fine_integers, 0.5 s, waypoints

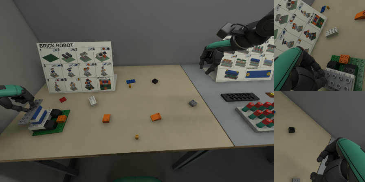R 491 -310 244, 0 0 -100, 100 10 0, 15, tips 15 26 124, 15 68 126, 6 44 75, -10 40 66, -21 39 60. L 400 444 127, 1 -1 -100, -77 63 -1, 0, tips 15 -36 124, 16 -57 125, 6 -43 74, -10 -40 66, -21 -39 60. Base. Head -2 40. Camera 119 -7 487, 71 -3 -70, -4 -100 0
49056,-31040,24400,-21080,-23259,-26,1494,1504,2578,12441,1483,6781,12559,628,4364,7458,-961,4009,6577,-2110,3943,5970,39965,44367,12744,-13399,28351,-139,0,1499,-3609,12387,1601,-5657,12508,638,-4346,7422,-992,-4012,6621,-2125,-3899,5953,0,0,0,-369,6942

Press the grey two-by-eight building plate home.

49369,-30784,24372,-21076,-23255,37,1505,1501,2546,12443,1455,6814,12557,621,4347,7513,-971,4091,6621,-2085,3941,6019,40119,44550,12490,-13433,28403,-113,249,1525,-3505,12495,1505,-6057,12623,606,-4339,7407,-999,-4064,6615,-2124,-3903,5883,7,-1,-4,-369,6943
